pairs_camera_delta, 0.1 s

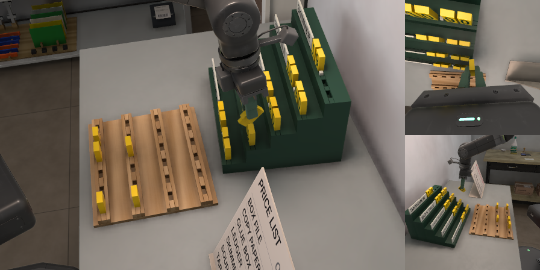R 88 -49 1035, 18 64 75, 31 68 -66, 11. Base. Camera 901, -6 -69 -72

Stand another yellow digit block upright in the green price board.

position x=+33 y=-24 z=-6 rotation rx=+5.0 ry=-6.6 rz=-24.1 grip=-11 | base forward=+0 left=+0 turn_left=+0.0
